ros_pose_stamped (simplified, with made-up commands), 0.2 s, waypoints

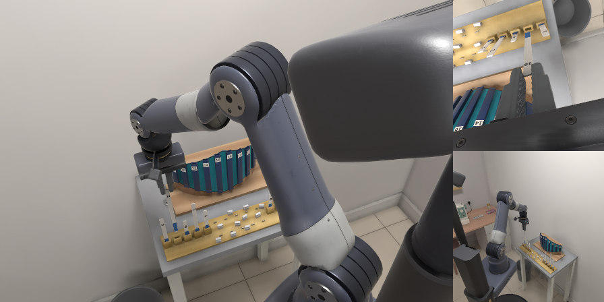R 528 30 237, 0 0 -100, 42 91 0, 10. Base. Camera -66 370 976, 53 -50 -68, -71 -70 -4
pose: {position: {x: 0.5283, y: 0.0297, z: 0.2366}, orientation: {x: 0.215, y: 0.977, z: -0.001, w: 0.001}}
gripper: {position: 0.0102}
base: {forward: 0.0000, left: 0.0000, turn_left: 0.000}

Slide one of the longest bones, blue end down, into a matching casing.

pose: {position: {x: 0.5296, y: 0.0172, z: 0.2878}, orientation: {x: 0.224, y: 0.975, z: -0.001, w: 0.001}}
gripper: {position: 0.0000}
